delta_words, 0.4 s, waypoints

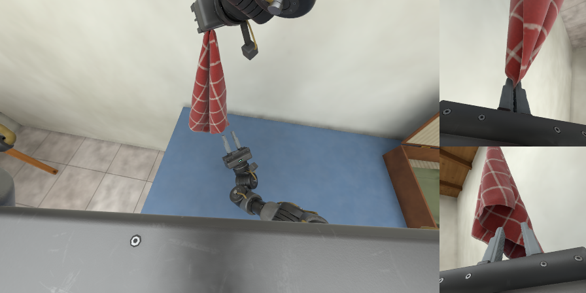R 36 597 392, -38 -62 68, 88 0 48, 30. L -31 222 470, -40 57 72, -87 1 -49, 2. Base. Head 3 60. Camera 854, 0 87 50, 100 0 0

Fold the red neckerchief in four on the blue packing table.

R left 11 up 23 away 15 tipaway 2 cw 1 tipleft 1 L right 0 close 2 B500500500
